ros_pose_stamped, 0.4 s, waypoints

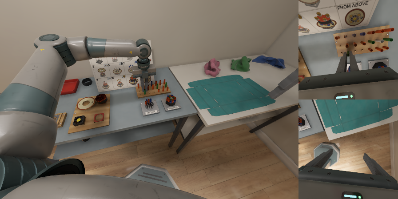R 447 -434 265, 0 0 -100, 0 -100 0, 128. L 601 135 58, 0 0 -100, 41 -91 0, 11. Base. Head 11 49. Camera 131 13 512, 64 12 -75, 19 -98 0
right_pose: {position: {x: 0.4467, y: -0.4340, z: 0.2645}, orientation: {x: -1.000, y: 0.000, z: 0.001, w: 0.001}}
right_gripper: {position: 0.1280}
left_pose: {position: {x: 0.6014, y: 0.1347, z: 0.0580}, orientation: {x: -0.978, y: -0.210, z: 0.001, w: 0.002}}
left_gripper: {position: 0.0105}
base: {forward: 0.0000, left: 0.0000, turn_left: 0.000}
head: {pan: 0.189, tilt: 0.851}

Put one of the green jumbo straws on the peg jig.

right_pose: {position: {x: 0.4469, y: -0.4339, z: 0.2645}, orientation: {x: -1.000, y: 0.000, z: 0.001, w: 0.001}}
left_pose: {position: {x: 0.5944, y: 0.1312, z: 0.1019}, orientation: {x: -0.978, y: -0.210, z: 0.000, w: 0.002}}
left_gripper: {position: 0.0080}
base: {forward: 0.0001, left: 0.0000, turn_left: 0.000}
